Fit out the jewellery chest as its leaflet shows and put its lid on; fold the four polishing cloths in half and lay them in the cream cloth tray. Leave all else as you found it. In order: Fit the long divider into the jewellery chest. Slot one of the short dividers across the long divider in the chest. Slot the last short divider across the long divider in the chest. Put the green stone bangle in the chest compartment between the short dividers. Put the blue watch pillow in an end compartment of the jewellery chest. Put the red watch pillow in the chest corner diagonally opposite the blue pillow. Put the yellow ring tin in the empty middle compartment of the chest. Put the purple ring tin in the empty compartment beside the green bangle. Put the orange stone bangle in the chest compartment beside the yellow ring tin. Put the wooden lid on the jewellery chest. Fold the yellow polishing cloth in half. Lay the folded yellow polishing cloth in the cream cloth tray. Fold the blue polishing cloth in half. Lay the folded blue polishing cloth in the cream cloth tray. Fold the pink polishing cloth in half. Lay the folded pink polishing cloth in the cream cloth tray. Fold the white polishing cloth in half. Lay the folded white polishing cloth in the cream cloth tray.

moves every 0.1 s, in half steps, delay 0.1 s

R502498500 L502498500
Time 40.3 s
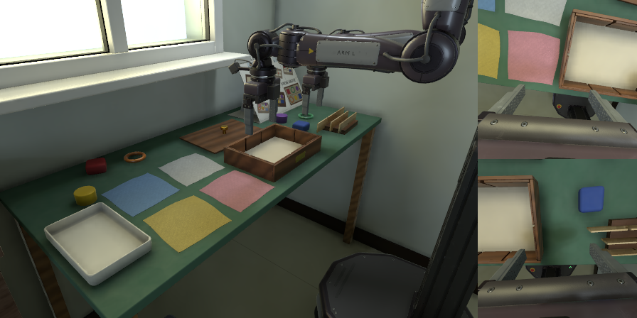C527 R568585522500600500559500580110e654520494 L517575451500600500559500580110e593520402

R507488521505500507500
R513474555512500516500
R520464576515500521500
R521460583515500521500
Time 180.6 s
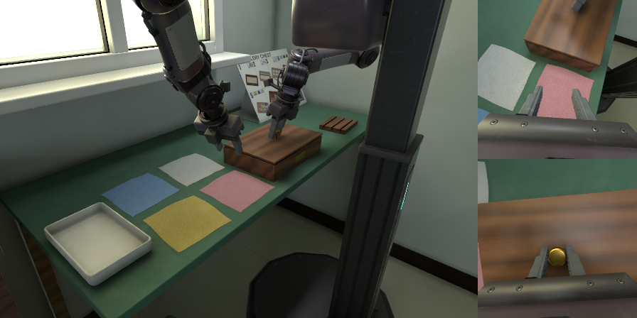C527 R531598491478596519565500576029e610536534 L495588440524585547590500456050e478485346

R502504500
R504504501
hold
hold
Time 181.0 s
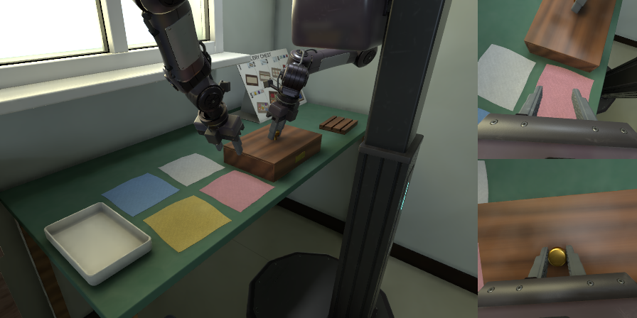C527 R531599491478596519565500576029e609535535 L495588440524585547590500456050e478485346

R504502501500498500526
R504500501
hold
hold
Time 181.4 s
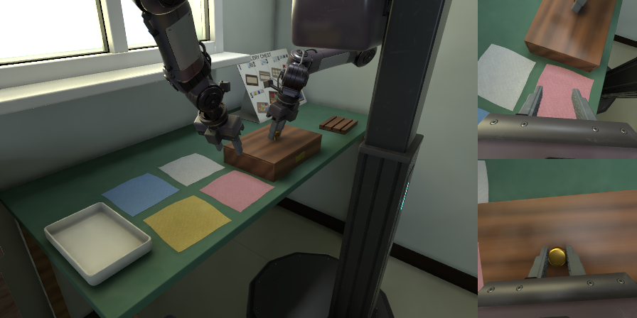C527 R531599491478596519565500576031e609535535 L495588440524585547590500456050e478485346

hold
hold
hold
R504482499500500500507
R507464497500500500515e537522449
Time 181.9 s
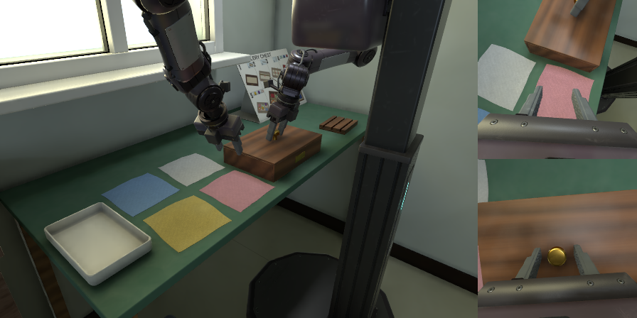C527 R531599491478596519565500576055e609535535 L495588440524585547590500456050e478485346

R509458493
R509460497500498502520
R511468510499486504500
R510476526501474504505
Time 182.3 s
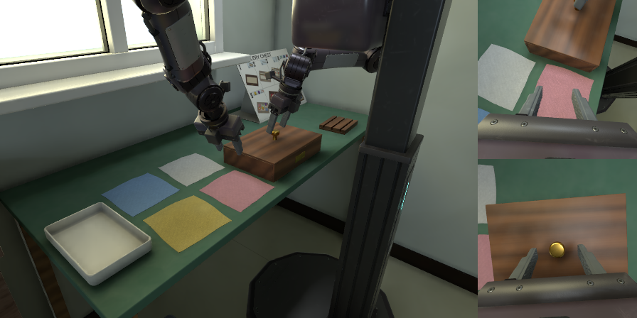C527 R532591490477596518564500577075e617538525 L495588440524585547590500456050e478485346

R511482530503468507500
R512482528503466509505
R513482531501466506500
R515482529499466504505
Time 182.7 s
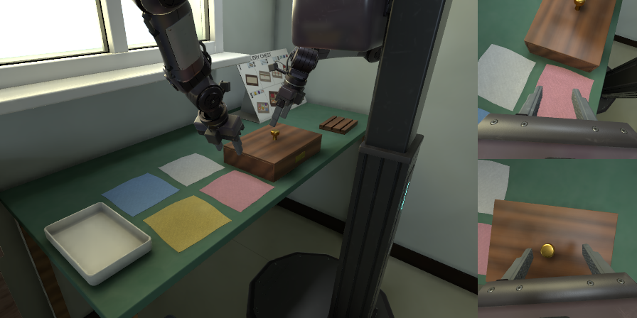C527 R534586496469594514545502589085e619529538 L495588440524585547590500456050e478485346

R516482527501468506500e512402573
R516482527501468506505
R515482529501466506500
R514482527501466508505
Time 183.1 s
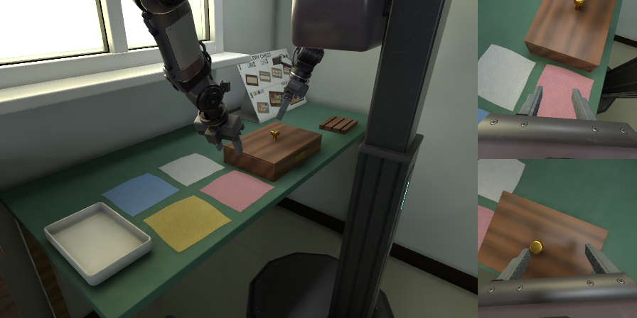C527 R536583502464593507524502597095e622510553 L495588440524585547590500456050e478485346

R514482527501468508500
R514480527501466506505
R512480526501466506500
R514482529501468506505
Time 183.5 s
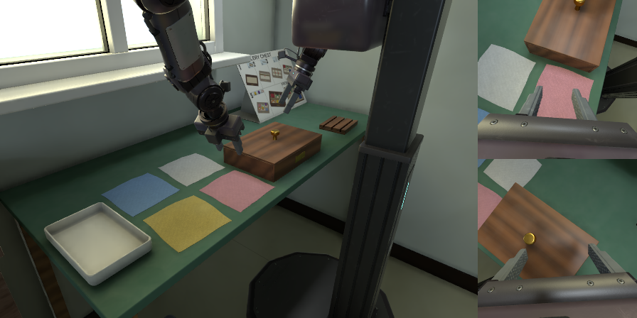C527 R540578509458591496495502600105e629492557 L495588440524585547590500456050e478485346

R516482527501468506500
R514482525501468506500
R510488516501480504500
hold
